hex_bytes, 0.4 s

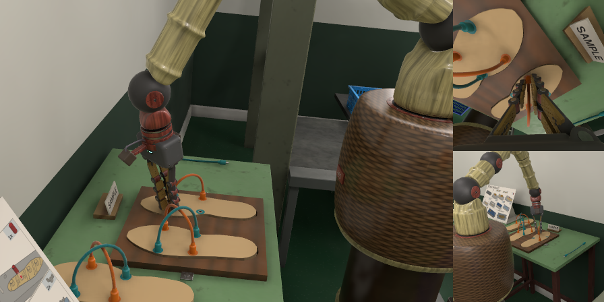R -78 540 910, 17 97 17, -72 0 69, 12. Camera 589, 4 41 91, 100 -9 0

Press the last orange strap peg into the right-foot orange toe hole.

7FD7F2826800800800FFD
